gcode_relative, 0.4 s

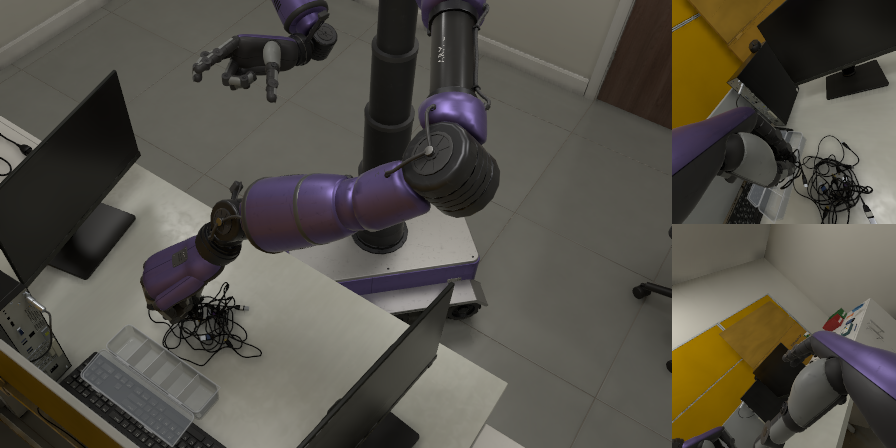R 455 61 1073, 43 90 0, 89 -42 17, 168, tips 26 -19 216, 41 182 219, 11 184 219, -17 71 115, -37 68 105. L 631 629 929, -2 0 -100, -100 -2 2, 0, tips 28 -75 217, 42 -94 220, 11 -91 219, -18 -76 98, -39 -74 89. Camera 471 1529 2286, -12 -62 -78, -98 17 2

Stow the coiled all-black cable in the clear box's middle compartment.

T2 G91 G1 X13.5 Y13.6 Z-3.7 A-0.1 B0.2 C-13.7 S0.0
T2 M100 (thumb) 0.9 -2.1 -1.0
T2 M100 (index) -0.2 1.0 0.0
T2 M100 (middle) 0.2 1.2 -1.0
